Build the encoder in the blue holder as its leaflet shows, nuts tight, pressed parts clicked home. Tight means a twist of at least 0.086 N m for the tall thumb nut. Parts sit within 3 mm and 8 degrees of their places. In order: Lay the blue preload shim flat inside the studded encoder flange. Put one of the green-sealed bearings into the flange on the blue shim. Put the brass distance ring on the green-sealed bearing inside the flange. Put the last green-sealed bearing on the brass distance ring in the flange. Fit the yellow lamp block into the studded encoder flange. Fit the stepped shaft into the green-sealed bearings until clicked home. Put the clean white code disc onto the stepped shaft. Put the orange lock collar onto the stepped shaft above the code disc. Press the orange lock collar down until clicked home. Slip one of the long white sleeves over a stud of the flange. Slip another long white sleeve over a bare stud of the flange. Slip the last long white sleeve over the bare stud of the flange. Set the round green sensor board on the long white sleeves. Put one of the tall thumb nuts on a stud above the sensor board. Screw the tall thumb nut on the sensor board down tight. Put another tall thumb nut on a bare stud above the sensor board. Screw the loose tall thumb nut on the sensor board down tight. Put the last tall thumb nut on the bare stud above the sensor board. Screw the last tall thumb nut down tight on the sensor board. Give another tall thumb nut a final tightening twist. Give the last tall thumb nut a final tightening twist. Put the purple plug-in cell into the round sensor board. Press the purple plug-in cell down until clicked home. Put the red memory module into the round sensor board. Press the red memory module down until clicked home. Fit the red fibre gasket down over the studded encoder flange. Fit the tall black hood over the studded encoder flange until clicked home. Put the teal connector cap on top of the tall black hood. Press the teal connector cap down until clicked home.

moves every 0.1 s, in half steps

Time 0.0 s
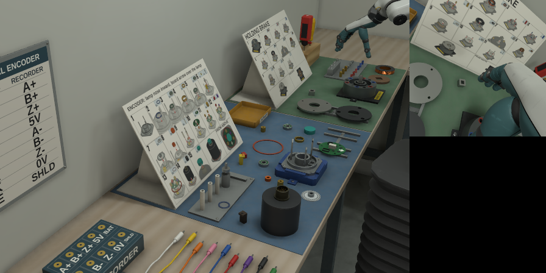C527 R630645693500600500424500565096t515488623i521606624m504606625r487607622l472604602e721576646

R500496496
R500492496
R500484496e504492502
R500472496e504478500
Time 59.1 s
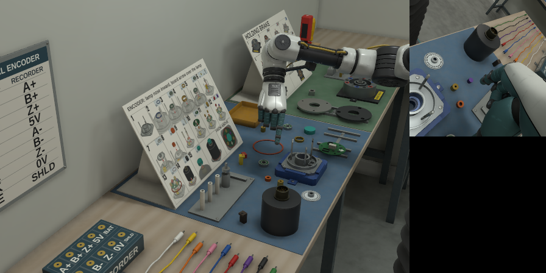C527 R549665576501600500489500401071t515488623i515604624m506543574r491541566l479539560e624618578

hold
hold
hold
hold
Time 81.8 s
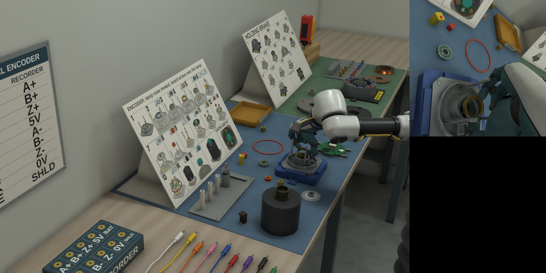C527 R570683577518598511448500585015t517525607i517566608m506545564r490542557l478541552e654646554

hold
hold
R500498500493498497500
R500500503485498490500
R500500503482500488500
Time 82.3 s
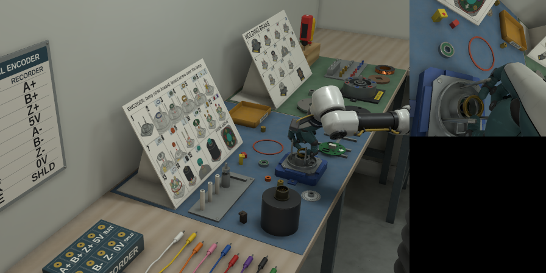C527 R570683577522597505447508585015t517525607i517566608m506545564r490542557l478541552e654643558

R500500503483500489500
R500502500489500494500
R500502500
R500504497
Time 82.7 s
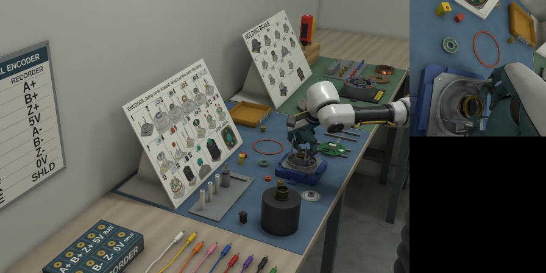C527 R571684578526597498448515584015t517525607i517566608m506545564r490542557l478541552e652640562

R500504497
R498502496
R495500496
hold
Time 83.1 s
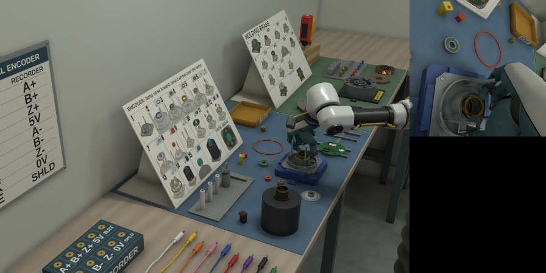C527 R570685577525597498448515584015t517525607i517566608m506545564r490542557l478541552e652641561

Rt498502498r500501500
hold
hold
Rt500501499i501498499
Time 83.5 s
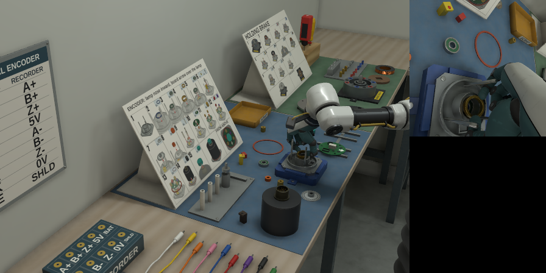C527 R570685577525597499448515584015t516525607i517566608m506545564r490542557l478541552e652641561

Rt501500500i500499500r500499500
Rt501498500i500502500
Rt500495500i499504500
Rt499493500i499508499m500499503r500500502l500500501
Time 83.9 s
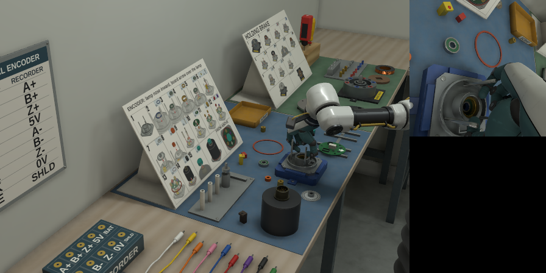C527 R570685577525597498448515584020t517522607i517569608m506545564r490542557l478541552e652641561

Rt499497500i499506500m500499506l500499504
Rt500499500i500503500m500500506r500499506l500499503
Rm500500506l501498504
R500490497m500500505r500500504l501499503
